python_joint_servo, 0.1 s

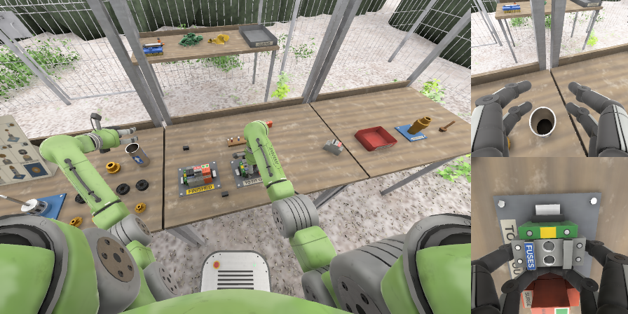R joints -15 -5 74 31 43 -123 44, 526 -73 29, 1 1 -100, 97 23 1, 76, tips 18 -47 144, 18 46 144, -18 5 139, -18 -5 139. L joints 43 -12 72 58 66 -93 75, 586 468 213, 82 -6 -57, -8 -100 -1, 54, tips 18 35 147, 18 -35 146, -18 -35 146, -18 35 147. Torso joints 714. Base. Head 0 54. Camera 102 2 711, 58 0 -81, 0 -100 0
right.servo_j([-0.263, -0.093, 1.288, 0.543, 0.754, -2.142, 0.770])
right.gripper.move(0.076)
right.move_thumb(0.018, -0.047, 0.144)
right.move_index(0.018, 0.046, 0.144)
right.move_middle(-0.018, 0.005, 0.139)
right.move_ring(-0.018, -0.005, 0.139)
left.servo_j([0.757, -0.208, 1.258, 1.018, 1.155, -1.624, 1.314])
left.gripper.move(0.054)
left.move_thumb(0.018, 0.035, 0.147)
left.move_index(0.018, -0.035, 0.146)
left.move_middle(-0.018, -0.035, 0.146)
left.move_ring(-0.018, 0.035, 0.147)
torso.move(0.714)
base.move(0.000, 0.000, 0.000)
head.move(-0.001, 0.950)

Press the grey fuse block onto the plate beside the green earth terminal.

right.servo_j([-0.270, -0.100, 1.296, 0.541, 0.746, -2.147, 0.777])
right.gripper.move(0.062)
right.move_thumb(0.018, -0.023, 0.141)
right.move_index(0.018, 0.013, 0.139)
right.move_middle(-0.018, -0.005, 0.134)
right.move_ring(-0.018, 0.005, 0.134)
left.servo_j([0.757, -0.206, 1.259, 1.017, 1.155, -1.626, 1.316])
left.move_thumb(0.018, 0.036, 0.147)
left.move_ring(-0.018, 0.036, 0.147)
torso.move(0.713)
